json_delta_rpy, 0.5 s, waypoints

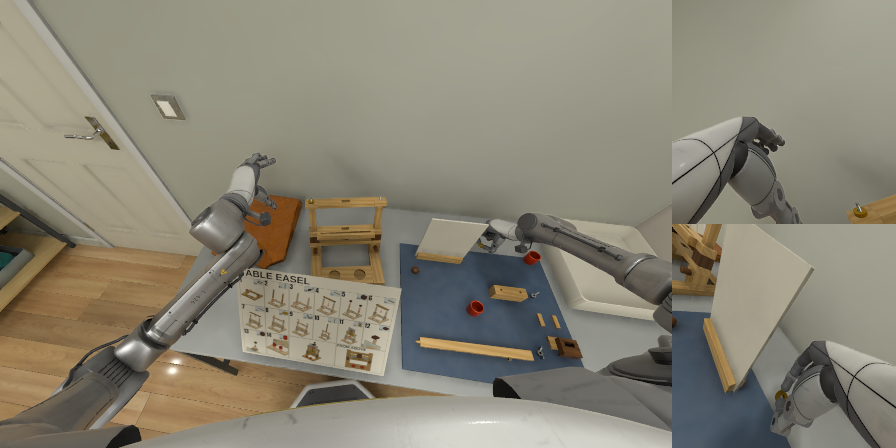R 564 -585 78, 0 6 -100, 95 32 1, 3, tips 17 37 123, 19 65 124, 7 47 72, -11 44 64. L 652 110 363, 59 -36 -72, -78 -6 -62, 104, tips 9 10 133, 25 -112 135, 6 -113 135, -11 -113 131. Base. Camera 130 -11 825, 62 -6 -78, -11 -99 0

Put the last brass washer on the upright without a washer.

{"right": {"position": {"x": 73.4, "y": 97.5, "z": 73.9}, "rotation": {"roll": 3.7, "pitch": 2.6, "yaw": 3.0}, "grip": 0.00, "thumb": {"thumb_x": 0.0, "thumb_y": 4.5, "thumb_z": -1.2}, "index": {"index_x": 0.8, "index_y": -5.0, "index_z": -2.1}, "middle": {"middle_x": 0.0, "middle_y": 0.0, "middle_z": -0.1}, "ring": {"ring_x": 0.0, "ring_y": 0.6, "ring_z": -0.5}}, "left": {"position": {"x": -0.1, "y": 0.4, "z": -0.2}, "middle": {"middle_x": 0.0, "middle_y": 0.1, "middle_z": 0.0}}}
